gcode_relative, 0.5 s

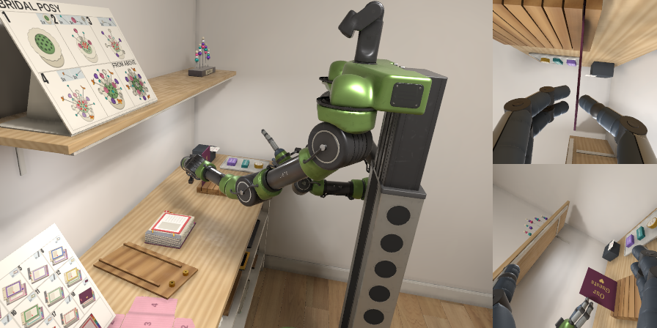R 318 -355 292, 59 -79 17, -34 -43 -83, 126, tips 0 -81 142, 12 79 144, -12 80 144. L 634 -387 151, -7 -94 -34, 100 -7 -2, 11, tips 0 14 144, 12 -15 145, -12 -15 145. Base. Camera 155 1094 760, 17 -92 -36, -98 -20 6

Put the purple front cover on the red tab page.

T2 G91 G1 X0.7 Y-17.6 Z0.6 A0.0 B0.0 C0.0 S12.8
T2 M100 (thumb) 0.0 8.4 4.9
T2 M100 (index) 0.0 -4.8 2.8
T2 M100 (middle) 0.0 -4.2 2.8
